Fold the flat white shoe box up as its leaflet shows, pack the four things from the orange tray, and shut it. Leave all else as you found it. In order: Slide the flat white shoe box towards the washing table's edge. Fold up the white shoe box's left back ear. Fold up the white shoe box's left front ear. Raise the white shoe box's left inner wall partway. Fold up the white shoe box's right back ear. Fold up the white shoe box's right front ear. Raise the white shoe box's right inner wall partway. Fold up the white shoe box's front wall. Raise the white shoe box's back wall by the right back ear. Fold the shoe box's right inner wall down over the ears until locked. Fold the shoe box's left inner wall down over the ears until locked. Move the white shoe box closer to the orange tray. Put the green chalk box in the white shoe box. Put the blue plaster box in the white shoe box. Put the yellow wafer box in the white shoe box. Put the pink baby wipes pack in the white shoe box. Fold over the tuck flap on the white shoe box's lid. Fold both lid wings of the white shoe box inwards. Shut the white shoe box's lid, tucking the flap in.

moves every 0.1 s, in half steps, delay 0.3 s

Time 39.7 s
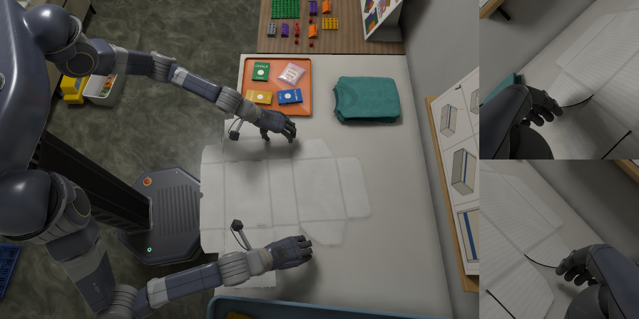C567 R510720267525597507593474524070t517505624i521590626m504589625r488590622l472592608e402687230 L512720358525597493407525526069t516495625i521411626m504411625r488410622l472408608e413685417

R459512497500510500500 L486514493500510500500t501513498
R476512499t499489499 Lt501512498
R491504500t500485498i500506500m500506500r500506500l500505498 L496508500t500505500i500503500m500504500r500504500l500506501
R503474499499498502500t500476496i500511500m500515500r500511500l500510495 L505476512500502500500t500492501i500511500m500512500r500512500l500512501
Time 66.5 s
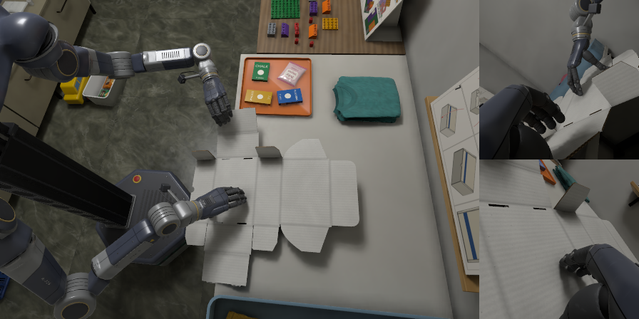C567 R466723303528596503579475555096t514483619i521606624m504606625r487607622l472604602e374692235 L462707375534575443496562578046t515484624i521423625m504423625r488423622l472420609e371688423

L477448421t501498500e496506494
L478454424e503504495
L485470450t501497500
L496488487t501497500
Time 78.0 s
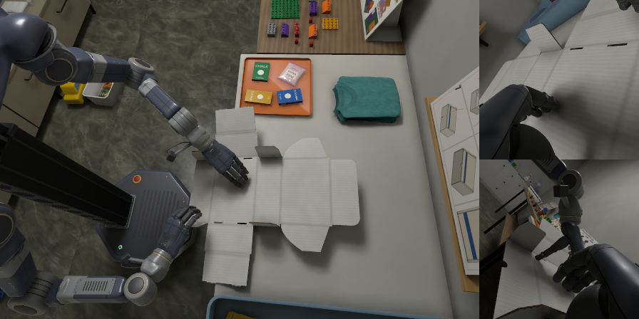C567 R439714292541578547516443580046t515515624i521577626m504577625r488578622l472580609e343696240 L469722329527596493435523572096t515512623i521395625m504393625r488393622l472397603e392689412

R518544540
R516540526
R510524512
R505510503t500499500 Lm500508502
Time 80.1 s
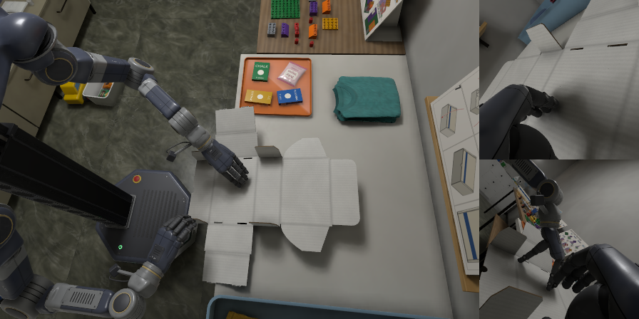C567 R439705274545575549519438576045t515517624i521577626m504577625r488578622l472580609e340693234 L469722329527596493435524572096t515512623i521395625m504394626r488393622l472397603e392689412

R532554418e543482468 Lt503481505
R535564430e550482472 Lt503482505
R534574459499502502500e550492485
R533572488e544500497 Lt503482504m501509500
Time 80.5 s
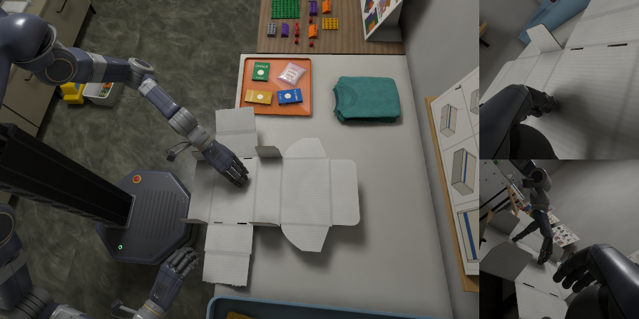C567 R444714251546573550520437575045t515517624i521577626m504577625r488578622l472580609e347689226 L469722328527596493435524572096t515512623i521395625m504394626r488393622l472397603e392689412

R527546513e529504505
R520518528e512506508 Lt503482504
R516504535500500500500e504508511
R513494536e498508508
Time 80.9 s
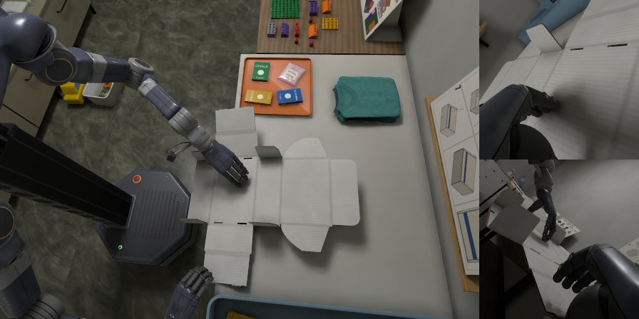C567 R450726246546574550520437575045t515517624i521577626m504577625r488578622l472580609e356688225 L469722328527596493435524572096t515513623i521395625m504394625r488393622l472397603e392689412

R500460527e480504504 Lt503481504m500509502
R486428520e462498499
R480414526e461496498 Lm500508502
R480416535e467498499 Lt503480505
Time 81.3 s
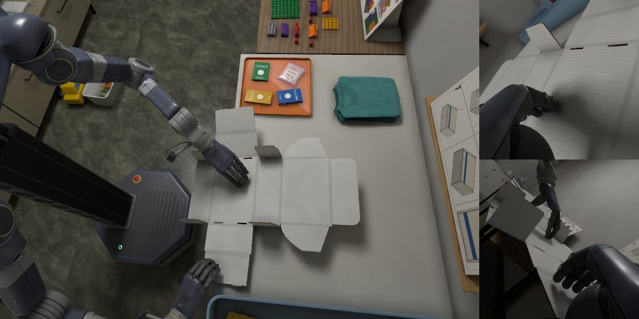C567 R453726253546574550520437575045t515516624i521577626m504577625r488578622l472580609e355689226 L469722328527596493435524572096t515513623i521395625m504394624r488393622l472397603e392689412

R485420544e473498500
R487426552e482498500 Lm500508503
R490434564e490500502
R494444573
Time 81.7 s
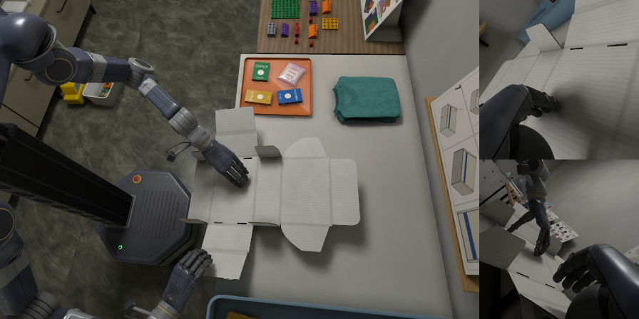C567 R448707259546574549520437575045t515516624i521577626m504577625r488578622l472580609e348689226 L469722328527596493435523572096t515513623i521395625m504394625r488393622l472397603e392689412

R498448580
R499454578t501502501 Lm500508501
R500474549e506498496 Lt503482504
R500490509 Lm500507501
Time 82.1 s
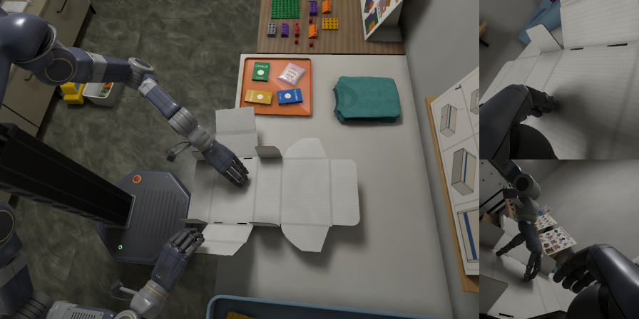C567 R446693273546574549521437575046t514516624i521577626m504577625r488578622l472580609e347689226 L469722328527596493435524572096t515512623i521395625m504394626r488393622l472397603e392689412

R496492455t501503500
R490486421 L505526503499500502500t503482504m500507501
R488474436t501502499 L506522501500500509500
R488464474499500502500e493480479 L508516502500500518500
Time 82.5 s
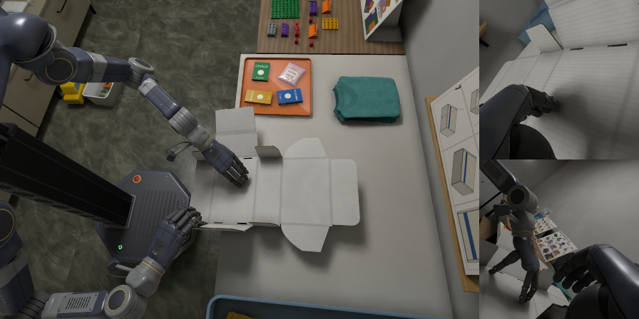C567 R445688280546573550520437575045t515516625i521577626m504577625r488578622l472580609e347688225 L469722328527596493435524572096t515513623i521395625m504394626r488393622l472397603e392689412

R488464528e496486485 L508512502498500521500
R488476568499500506500t500499500e503496495 L508506502498500521500
R483504570498500517500t499498500e504496496 L506502501499500520500
R477534555498500530500e502492492 L504496500500500518500t500486502i500504501m500505500r500504500l500504502
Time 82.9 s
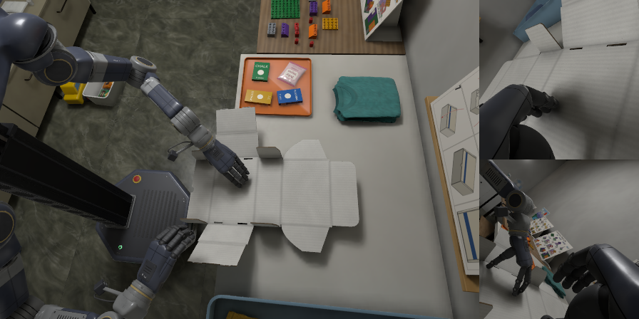C567 R442681270546574549521437575043t516519624i521577626m504577625r488578622l472580609e345685222 L469722329518598494433517573096t516512623i521395625m504395626r488393622l472397603e398685413

R474554547498502535500e501494494 L503486495500506513500t498495500i500510501m500503499r500512500
R474562552497502532500e503500499 L503476490501514507500t498500499m500502499l500505502
R477560567497500519500e502512514 L505480487501524503500i500503499m500503499r500503499l500502501
R479558581e499524529 L506490483502532501500i500500499m500504500r500502499
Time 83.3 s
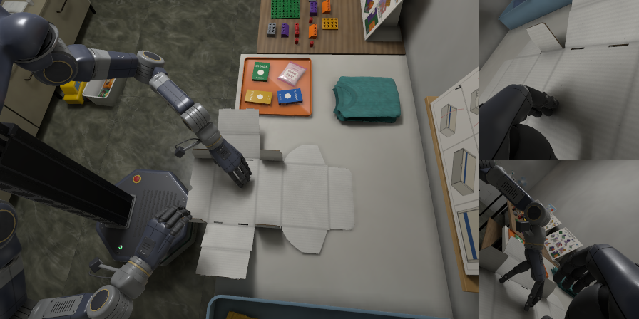C567 R438685284533581548531442575045t515517624i521577626m504577625r488578622l472580609e346684220 L470721328503600495432505573083t517498626i521399626m504401626r488396622l472400605e406680412

R482554589500500500500e500528531 L506498483503534499500t500489501i500504501
R485550591e507526530 L505500480503534499500t500500499i500501500r500502500
R487550592 L508498479503534499500t500492501i500505501m500502500
R488546586 L507498481503534499500t500506499i500498499m500500499
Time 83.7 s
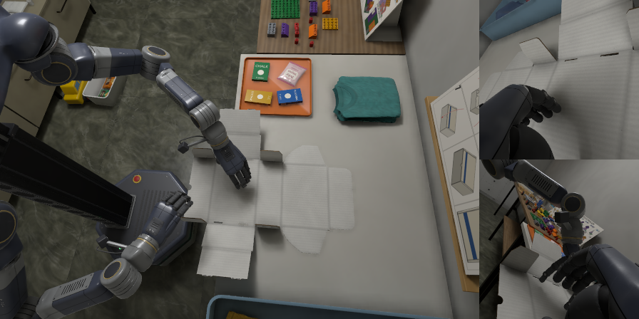C567 R433699299523585547538447576045t515517624i521577626m504577625r488578622l472580609e346688225 L472718325500600497447502585081t515501625i521405625m504405625r488404621l473404607e413674411

R491528554 L505500480503536499500
L505498480503534499500m500499500
L504498488501520498500
hold
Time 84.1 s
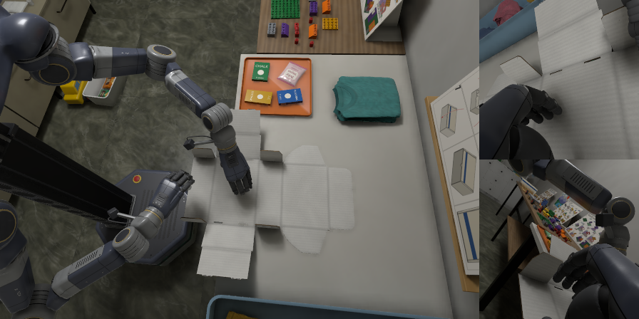C567 R431709318523585547538447576045t515517624i521577626m504577625r488578622l472580609e349692231 L473718321500600499471500596075t515497625i521408626m504407625r488405621l473404607e420670405

L497500501500500500500
hold
hold
hold
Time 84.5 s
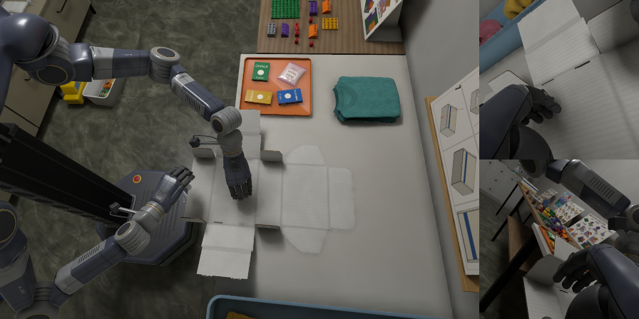C567 R431709319524585547538447576045t515517624i521577626m504577625r488578622l472580609e348692231 L474718319500600500484500599080t515501625i521405625m504406625r488405621l473404607e422669403

R497498501
R496498500
hold
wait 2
R500530500 L498510499
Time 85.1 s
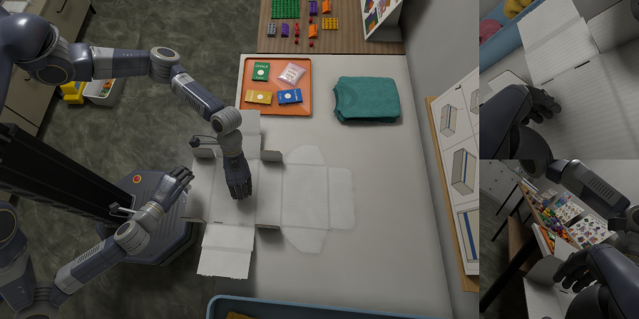C567 R430709319524585547538447576045t515517624i521577626m504577625r488578622l472580609e348692231 L474718319500600500483500599080t515501624i521405625m504406625r488405621l473404607e422669403

R501562498 L496520498
R502574496500498500500 L496526500
R504568496 L497526501500498500500e496508498
R515544496 L497528501e496506498
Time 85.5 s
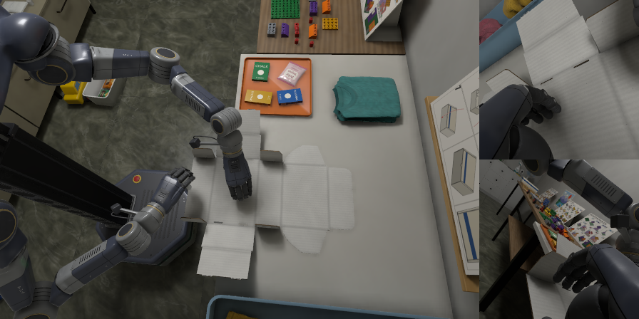C567 R431715319523585547538447576045t515517624i521577626m504577625r488578622l472580609e347692231 L474720319500600500483500599080t515501624i521405625m504406625r488405621l473404607e421670402

R529520496 L496534503
R536508496 L496536504501500503500m499498501
R538500497 Lt500498500m499497501
R527474496 Lt501497500m499496501
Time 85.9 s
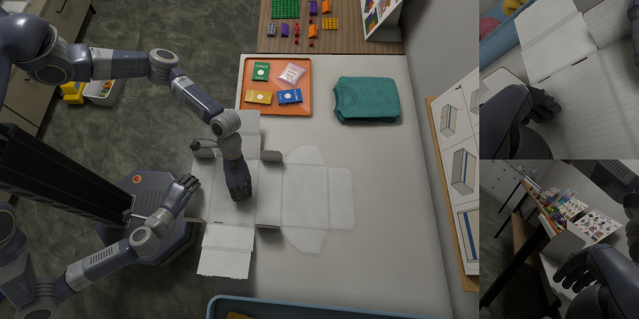C567 R434725318523585548537447576045t515517624i521577626m504577625r488578622l472580609e349694235 L474722318501600499482501598081t515503624i521406625m504408624r488405621l473404607e421671402

R520452496t495503500 Lt501497501m501495502
R524436496t492505500 Lt502496501m501495502
R534434495t490506500 L496536504m501494502
R547440492t489507500 Lt502496501i501501501
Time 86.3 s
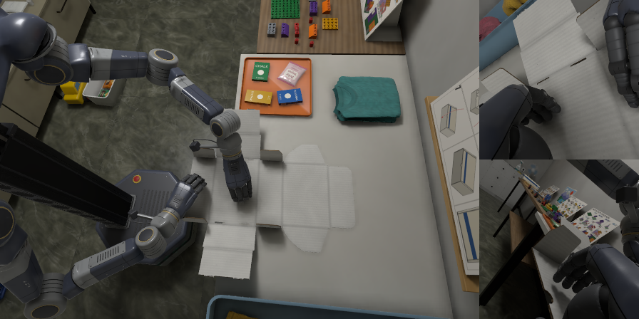C567 R438721317523585547537447576049t522512625i521577626m504577625r488578622l472580609e352695236 L474722318501600499482501598081t514502624i520405625m503408624r488405621l473404607e421671402

R555450492t488507499 Lm501493503
R566462493t490506499 Lt502495501
R568474494t492504499 Lm501492502
R545484496t494503499 Lm501492502
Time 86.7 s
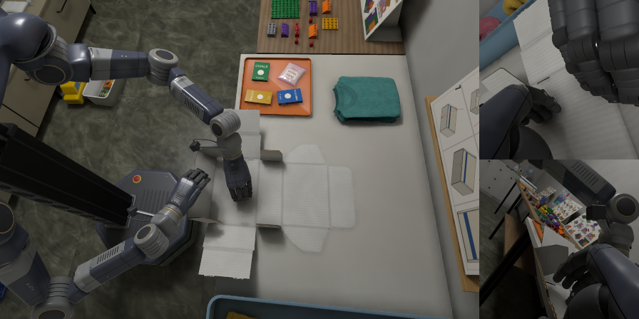C567 R448707316523585547537448576044t515518625i521577626m504577625r488578622l472580609e363693233 L474722318501600499482501598081t515502624i521405626m504408625r488405621l473404607e421671402

R513488496t495503499 Li500500499m501491502
R478476491501500498500 Lt501494501m500491502
R455456482t496503499 Lm500490502
R471440463t498501499e481484470
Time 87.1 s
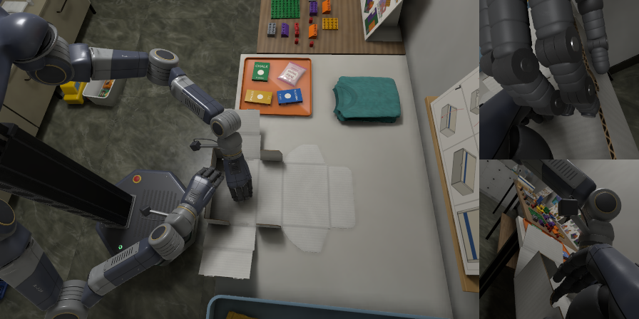C567 R454704316523585547537447577044t513518624i521577626m504577625r488578622l472580609e372690231 L475722318501600499482502598080t515502624i521406626m505408625r488405621l473404607e421671402

R507434445498498499500t502505500i500495500m500496500r500495500l500497500e514464458 Lt501494501
R541454445487494500500t505504501i500494500m500495500l500496500e552446455 Lt501494501m500490501
R564478454474490498500i500494500m500495500r500494500l500496500e582434461
R578494461470486498500t503501500i500498500m500499500r500495499l500495500e593430475 Lm499489501
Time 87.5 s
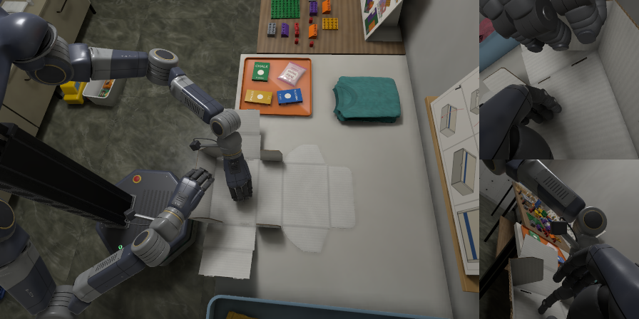C567 R450692308524585547536447577040t510521623i521576626m504576625r488577622l472579609e369687226 L474722318501600498482502598080t515501624i521406625m504407625r488405621l473404607e421671402

R586500463469486495500t502511498i500493499m500496499e590430489
R588504464467488495500t501503499i500497499m500499499e585432500
R588504464467488495500t501509498i500494499m500497499e581434512 Lm499488501
R589504462469486495500t500494501i500503500m500500501e577434521
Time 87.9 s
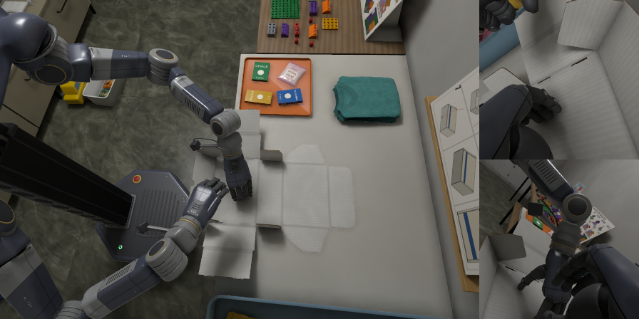C567 R466690298522593530528464589030t515526624i521570625m504571625r488570621l472573609e387672220 L474722318501600499482502598080t515501624i521406625m504407625r488405621l473404607e421671402

R587506461469486495500i500503501
R584508462467488495500 Lm499487501
R580514466469488495500 Lt500493501
R563538473477492497500
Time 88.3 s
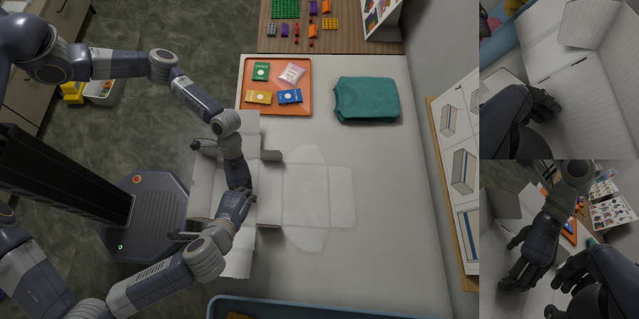C567 R485691289523597509517487598027t515527624i521568625m504570625r488570621l472572609e405658224 L474722318501600499482502598080t515501624i521406625m504407625r488405621l473404607e421671402

R541560480486496497500 Lm499486500
R520546488492498498500
R507518495 L493538501
hold
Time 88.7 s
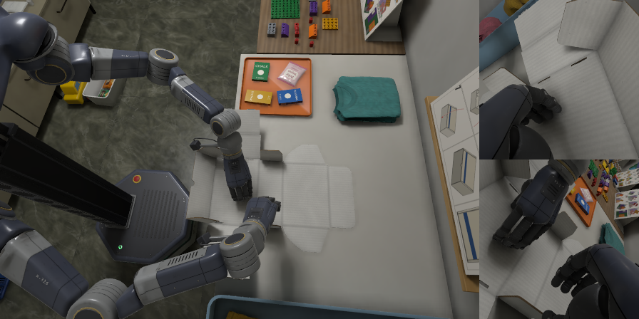C567 R498698282525597494510504599030t515524624i521569626m504570626r488570621l472572609e415652234 L474722318501600499482501598079t515501625i521406625m504407625r488405621l473404607e421671402

Lt500494500
hold
Lm499486500
Lm499486501
R503504499
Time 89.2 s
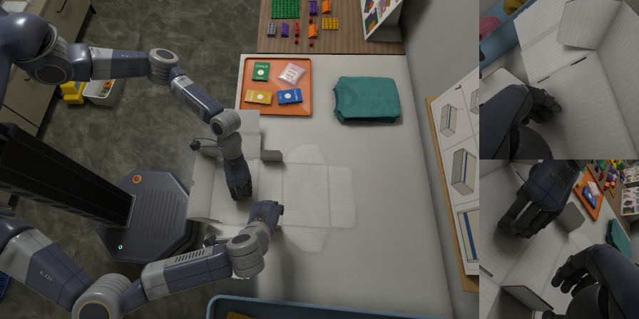C567 R499700282525596492510505599030t515524624i521569626m504570626r488570621l472572609e415652235 L474722318501600499482501598079t515500624i521406625m504406625r488405621l473404607e421671402

hold
R503502499
Lt501495501
hold
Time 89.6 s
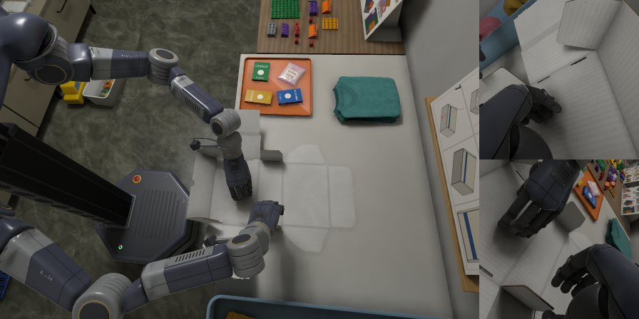C567 R499700282525596492510505599030t515524624i521569626m504570626r488570621l472572609e415652235 L474722319501600499482501598079t515500624i521406625m504406625r488405621l473404607e421671402

R504514500500500504500t500505500i500494500m500494500r500496500l500495500
R508536502502500514500
R507550504501500516500i500494499m500494499r500496500l500495500e524496541 Lt501495502
R505550503500500509500t500504500m500496499r500496500l500496500e512502529
R503538499t500501500i500498500m500499500
Rt500505499i500497500m500499500
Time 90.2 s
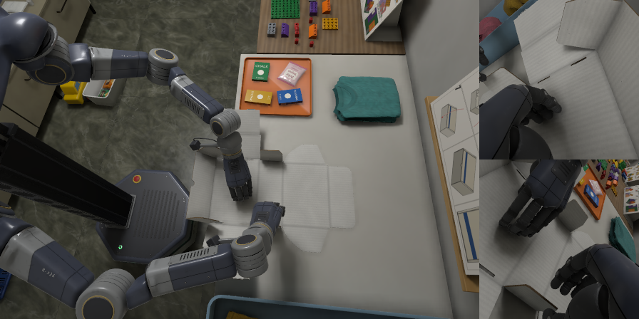C567 R500707282518598493510505599020t515529624i521564626m504564626r488566621l472568609e418652241 L474722318501600499482502598080t515501624i521406625m504406625r488405621l473404607e421671402

R501504498t499500500i500501500 Lt500495500
Rt500505499i500499499m500498499
Rt500501500i500497500m500497500r500498500l500496500
Rt500503500i500497500m500496500r500496500l500494500
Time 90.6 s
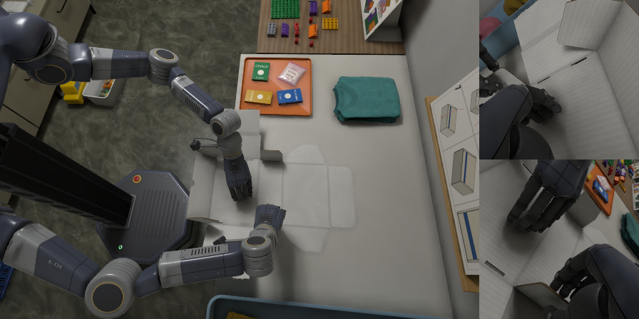C567 R500711282517598493509505599015t516532624i521561625m504562625r488563621l472565609e419653243 L474722318501600499482501598080t515500625i521406625m504405625r488405621l473404607e421671402

Ri500497501m500496501l501494500
Rt500502500i500496500m500496500r500496500l501494500
Rt500503500i500496500m500495500r500496500l500494500 Lm499488500
Ri500495500m500495500r500496500l500495500
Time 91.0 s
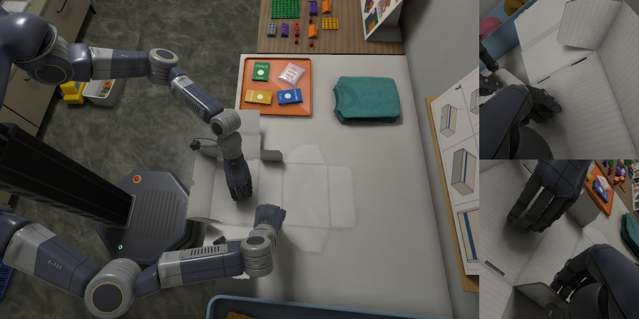C567 R500711282517598493510506599010t515534624i521559625m504559625r488560621l472560609e419653243 L474722318501600499482501598080t515501625i521406625m504405625r488405621l473404607e421671402

Rt500503501i500495500m500495500r500496500
Rt500503501i500495500r500496500
Rt500502499i500499499m500499499r500493500l500497500
Rt501507497i500498498m500499499 Lm499489500
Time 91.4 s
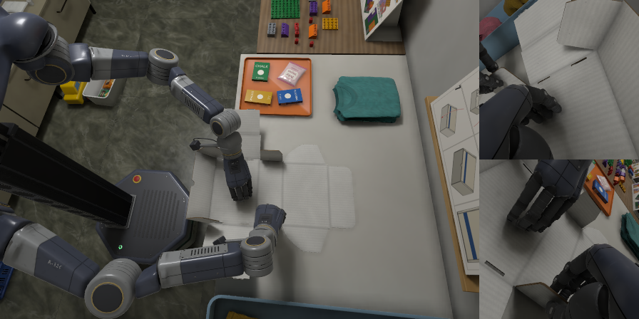C567 R500711282517598493510505599002t515537624i521554626m504554626r488555621l472554610e419653243 L474722318501600499482501598080t515501624i521406625m504405625r488405621l473404607e421671402

Rt501512495i499496497m500498498 Lt501496500
Rt501513495i499495498r500498499 Lm499489501
R491496500500498496500m500497499l500499500
R470488501499496484500t501512496i500495499r501497499 Lm500490501
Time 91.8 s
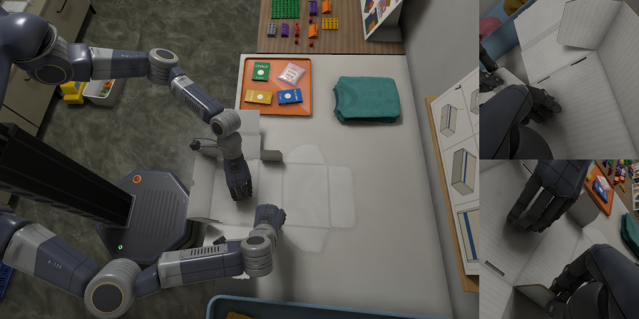C567 R500711282517598493509506599000t515537624i521552625m504552625r487550622l472551610e419653243 L474722318501600499482501598080t515501624i521406625m504405625r488405621l473404607e421671402

R452486503497494479500
R440490503500494478500 Lm499490501
R439500505500494478500e436532441 Lt500495501
R440510503500494478500t504512496
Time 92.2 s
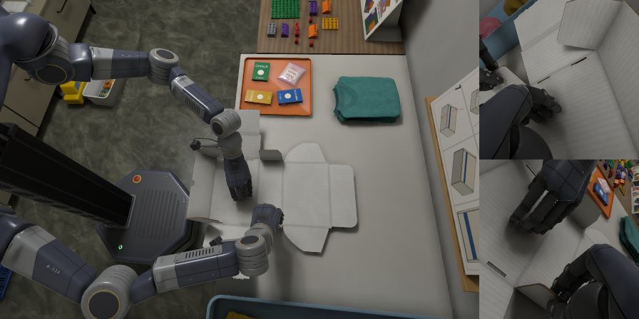C567 R495709283527596492507506600000t514538624i521552625m503552625r487550622l472550610e412658233 L474722318501600499482501598081t515501624i521406625m504405625r488405621l473404607e421671402

R442520504500494478500
R445532503500492478500
R449542503497492479500 Lm499491502
R456550503499494479500 Lt501494502
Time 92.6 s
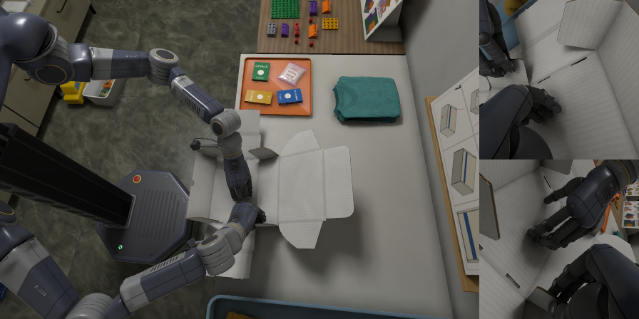C567 R485709284543590494504505600000t513538624i521552625m503552625r488550622l472550610e397666222 L474722318501600499482501598081t515501624i521406625m504405625r488405621l473404607e421671402

R470542501500496482500t506512496m501498499
R487524500e474516498
Lm500491501
hold
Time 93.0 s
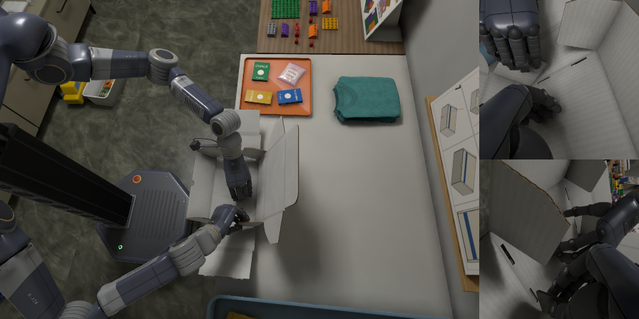C567 R475716285559581496500505600000t513538624i521552625m504551625r488550622l472550610e383676220 L474722318501600498482502598080t515501624i521406625m504405626r488405621l473404607e421671402

hold
R501508498 L495518502503500504500t501494500
L497494501t501500501i500494501m500485500r500494500l499496498
L498458499t501510499i499491500m500478498r500491500l499492496
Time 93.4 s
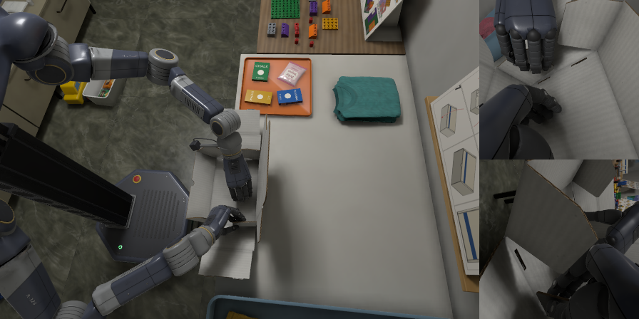C567 R475717285561579496499505600000t514538624i521552625m504551625r488550622l472550610e382676220 L474722318501600499482501598080t515500625i521406625m504405626r488405621l473404607e421671402

L497420496t500514498m500485498e519464512
L496402500t500511497i500495498m500500499r500494500l500494497e522454513
L496400504500498500500m500508501r500496500e519456512
Rt504512496m500499500r500496498 L491412513493498501500m500508500e504470522
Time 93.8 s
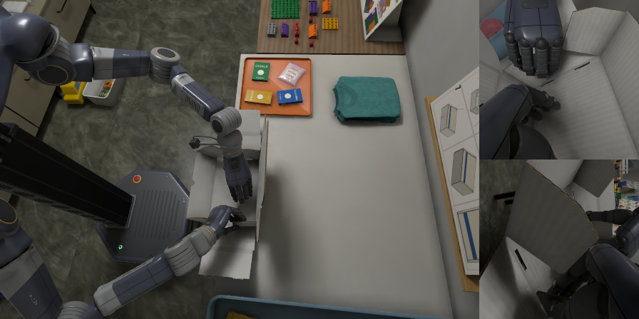C567 R475717285560580496499505600000t515538624i521552625m504552625r488550622l472550610e382676220 L474710318500600500482500598096t516509624i521397625m504384625r488397621l472397603e423667403

L480430526487498500500t499501500m500504500e485494535
L470458537478496500500i500499500e456528547
L461482546470494503500e432554551
L459494551465494503500e414566546
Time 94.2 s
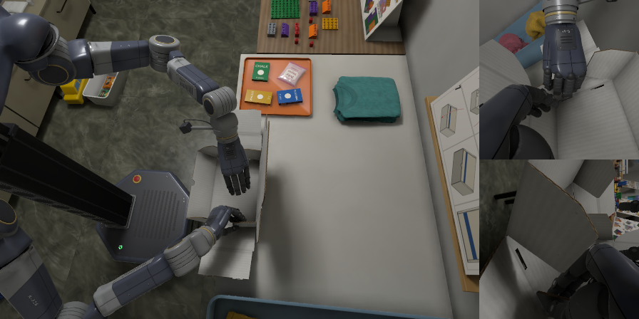C567 R475717285560580496499505600000t515538624i521552625m504552625r487550622l472550610e382676220 L472694321500600494480505598096t516512623i521395624m504393625r487393621l472396602e423661409

L458496553464494500500e406568536
L456496552464494500500
L454498551466494501500
L457498550466494501500
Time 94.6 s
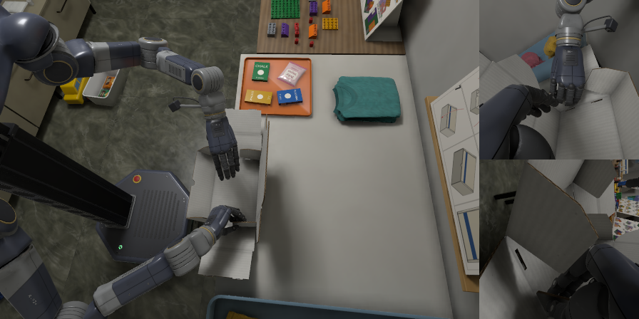C567 R475717285560580496499505600000t515538624i521552625m504552625r487550622l472550610e382676220 L464691331501595470476529593096t515512623i521394624m504393625r487393621l472396602e405675419

L459498546468496502500
L474500529481498502500
L491502509495500502500
hold
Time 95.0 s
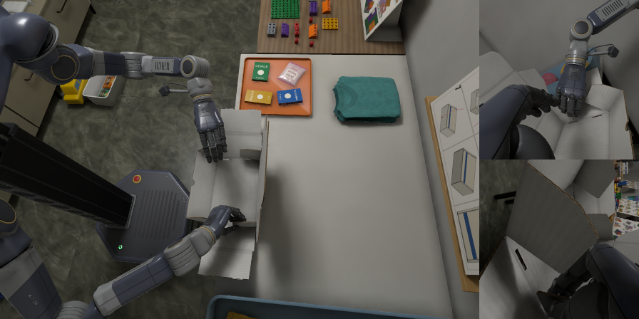C567 R475717285560580496499505600000t515538624i521552625m504552625r487550622l472550610e382676220 L455690341503584446472552580096t515512623i521394624m504393625r487393621l472396602e383689418

hold
Rr501496498
hold
Li500502501
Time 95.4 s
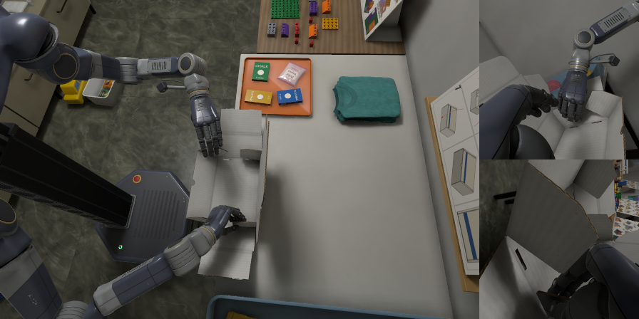C567 R475717285560580496499505600000t515538624i521552625m504552625r487550622l472550610e382676220 L454690342503583444471554579096t515512623i521394624m504393625r487393621l472396602e381690417

Lt511493502i500496499m500499500
Lt541470500i502487494m500488498r499495498l499499499
Lt559439485i504472482m500472492r498485495l496494496
Lt547416464i505467475m501465485r496470483l492486489
Lt504413453m501468481r496471481l490484487
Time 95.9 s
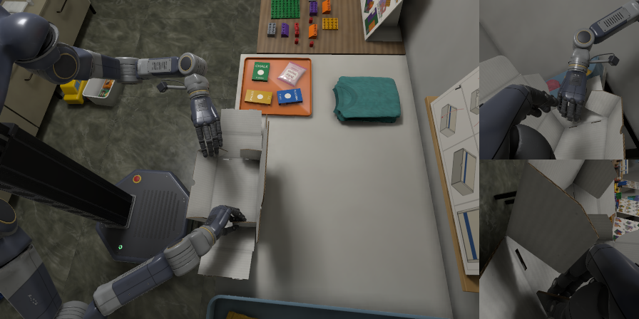C567 R475717285560580496499505600000t515538624i521552625m504552625r487549622l472550610e382676220 L454690342502583444471554579095t542497625i522387621m504386624r487390621l472396603e381690417

Lm501484489r497482486l492487488
Lt480471483m500491492r499491491
Lt491491494m500496496r499495495
L498502499t494496498l499498497
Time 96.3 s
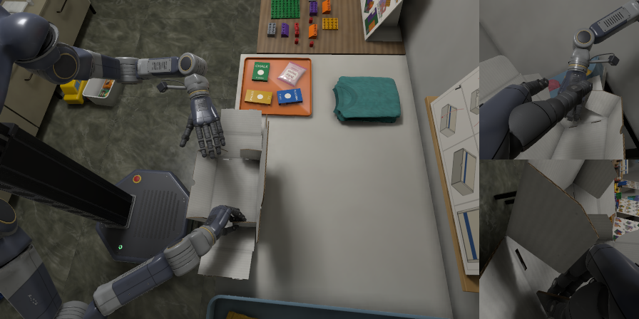C567 R475717285560580496499505600000t515538624i521552625m504552625r487549622l472550610e382676220 L454690342502583444471554579036t568407581i526361602m504350606r483360603l462381591e381690417

L496536500l499498497
L493582501t497498499m500498498e468524475
Rt505511496r502495498 L490606502e463528468
L490608502500502500500e470524467
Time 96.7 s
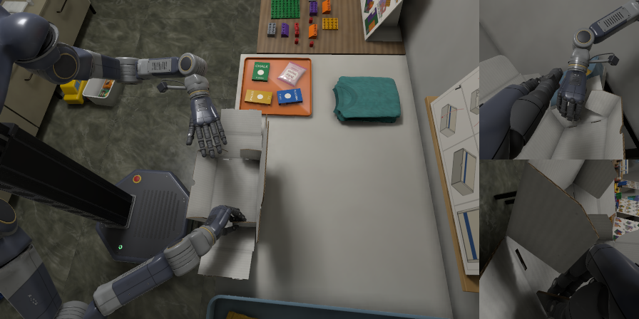C567 R475717285560580496499505600000t515538624i521552625m504552625r487549622l472550610e382676220 L453693342503583444471554579029t557397575i526360602m505346602r482355597l461379588e380691416

L501588498t501500500e489514477
L513564497e508504488
L526540497t499500500e527496500
L537522498t497499500e538490508
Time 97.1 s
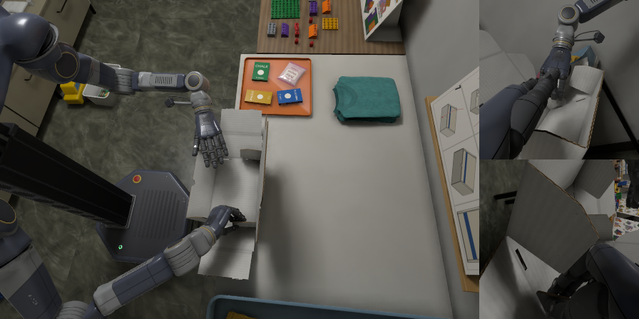C567 R475717285560580496499505600000t516538624i521552625m504552625r488549622l472550610e382676220 L452715342502583444472554579028t556396574i526360602m505346602r482355598l461379588e374696409

L541512498t496499500m500501501e545486509
L543512495503500499500t499499500m500501500e545484505
L546514494m500500499e546484503
L545516496501498498500t500500501e545486500
